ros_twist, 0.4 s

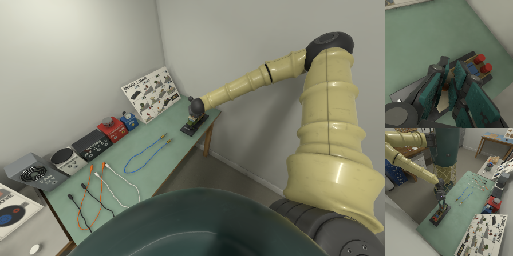R 778 -178 892, 66 -4 -75, -5 -100 1, 11. Base. Camera 126 -19 1488, 64 -15 -75, -23 -97 0

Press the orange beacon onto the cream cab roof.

twist: {linear: {x: 0.001, y: -0.001, z: 0.007}, angular: {x: 0.00, y: 0.02, z: 0.00}}
gripper: {position: 0.022}
cmd_vel: {linear: {x: 0.000, y: 0.000}, angular: {z: 0.000}}
